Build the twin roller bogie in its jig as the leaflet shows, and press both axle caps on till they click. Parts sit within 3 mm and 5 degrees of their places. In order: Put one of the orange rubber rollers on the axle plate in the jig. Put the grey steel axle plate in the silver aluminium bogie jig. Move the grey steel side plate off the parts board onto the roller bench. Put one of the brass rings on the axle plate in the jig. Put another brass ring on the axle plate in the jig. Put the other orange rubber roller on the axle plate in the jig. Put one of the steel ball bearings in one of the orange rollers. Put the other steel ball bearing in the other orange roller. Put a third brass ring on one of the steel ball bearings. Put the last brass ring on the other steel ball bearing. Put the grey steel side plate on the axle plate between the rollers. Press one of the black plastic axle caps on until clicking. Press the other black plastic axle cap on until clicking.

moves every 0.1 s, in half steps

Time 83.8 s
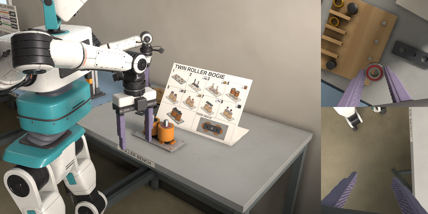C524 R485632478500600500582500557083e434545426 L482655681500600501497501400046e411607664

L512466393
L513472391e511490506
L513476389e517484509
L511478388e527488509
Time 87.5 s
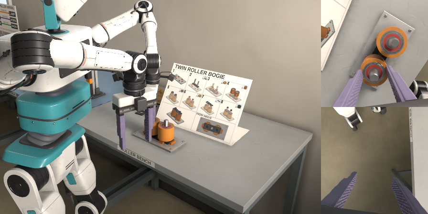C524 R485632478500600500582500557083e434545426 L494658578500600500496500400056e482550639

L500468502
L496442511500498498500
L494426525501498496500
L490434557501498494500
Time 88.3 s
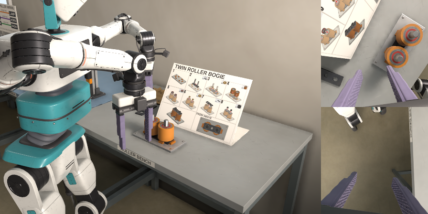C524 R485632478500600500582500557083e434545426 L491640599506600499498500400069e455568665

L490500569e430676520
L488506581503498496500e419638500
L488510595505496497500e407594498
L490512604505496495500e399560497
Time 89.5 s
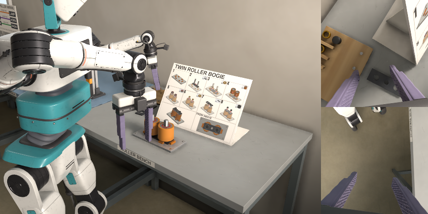C524 R485632478500600500582500557083e434545426 L500651662520598501505500400072e415608664

L568530589503496492500
L573530585501498492500
L575532584501498492500
L577536582504496490500
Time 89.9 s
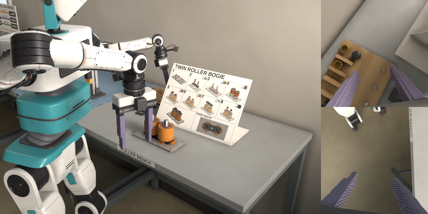C524 R485632478500600500582500557083e434545426 L516657679525597501507499400072e424605666

L576536578504496490500
L570538575503496492500
L559536569503498492500
L540530551503498492500
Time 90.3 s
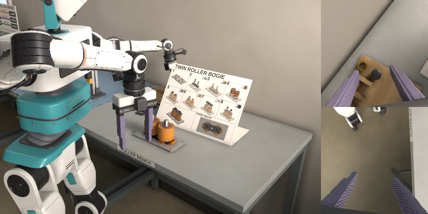C524 R485632478500600500582500557083e434545426 L529665694529596502508499400072e438598667

L523520532
L511510516
hold
hold
hold
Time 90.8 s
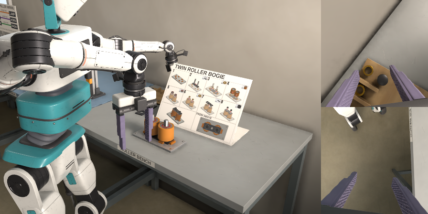C524 R485632478500600500582500557083e434545426 L532667697530595503509500400072e442597667

hold
L500502502
L502510502
L504518503
L508528501
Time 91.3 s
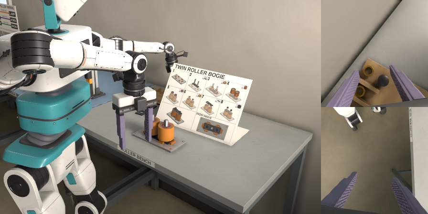C524 R485632478500600500582500557083e434545426 L532670697530595503509500400072e442597667

L512534502
L512528502
L508520501500500498460
L504512501500500500460
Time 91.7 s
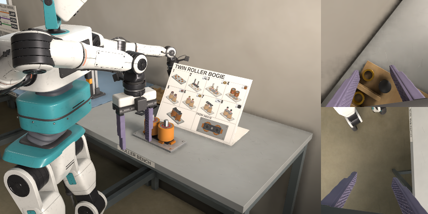C524 R485632478500600500582500557083e434545426 L534676697531595503509500400072e446598665

L502508500500500500460
hold
hold
L500500500500500500460
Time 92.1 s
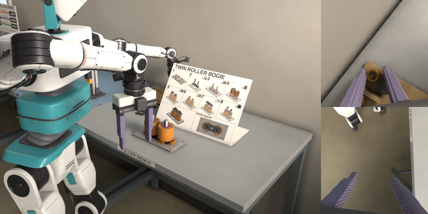C524 R485632478500600500582500557083e434545426 L534677697531595503509500400032e446599665

L500500500500500500468
hold
hold
hold
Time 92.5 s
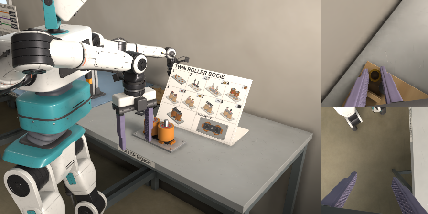C524 R485632478500600500582500557083e434545426 L534677697531595503509500400028e446599665

hold
hold
L498486500
L496470497
L488452490
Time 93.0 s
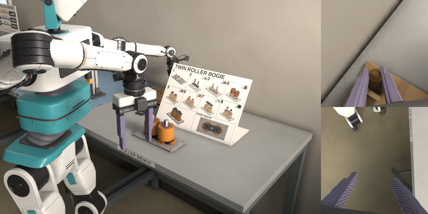C524 R485632478500600500582500557083e434545426 L534674697531595503509500400028e445597666

L479442482
L467440470498502502500
L452442451498508502500
L438444437500514502500
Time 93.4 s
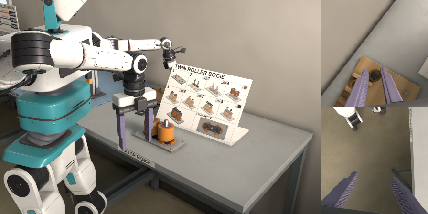C524 R485632478500600500582500557083e434545426 L527661690531595502506500400028e434599668

L431450427499520504500
L433458419499524504500
L436464414499524504500
L436466410499526504500
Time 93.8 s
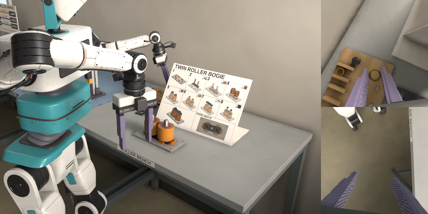C524 R485632478500600500582500557083e434545426 L513650674530595499491502400028e420605666

L439470406497526504500
L445472403497526504500
L450472398497526504500
L457474395498526502500
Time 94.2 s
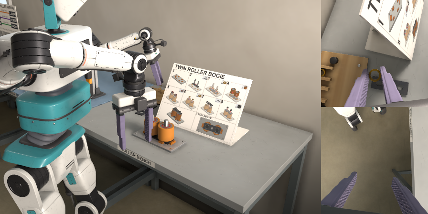C524 R485632478500600500582500557083e434545426 L501643653528596494472502404028e413608664

L468478391496526501500
L479482387496526501500
L491486385496526501500
L503492385496526499500e550470517
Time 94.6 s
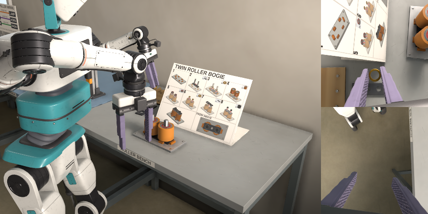C524 R485632478500600500582500557083e434545426 L496639630526596488455501411028e416607665

L520500386496528499500
L528506385496526499500
L534508386496524497500
L531508388496520497500
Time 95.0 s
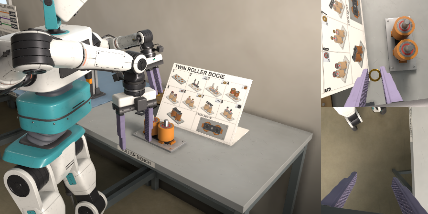C524 R485632478500600500582500557083e434545426 L501640606524596483439501421028e434595669

L529506389
L529506389
L529508389e623368444
L526514393
